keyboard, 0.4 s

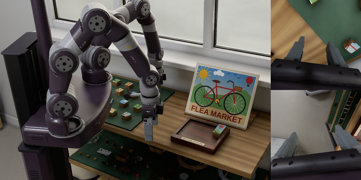R 12 834 1225, 0 100 0, 21 0 98, 94. L 55 998 1793, 0 100 -2, -10 2 99, 56. Base. Camera 1085, -3 48 88, 100 6 0

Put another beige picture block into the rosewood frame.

L> a74 f1 w89 e16 l1
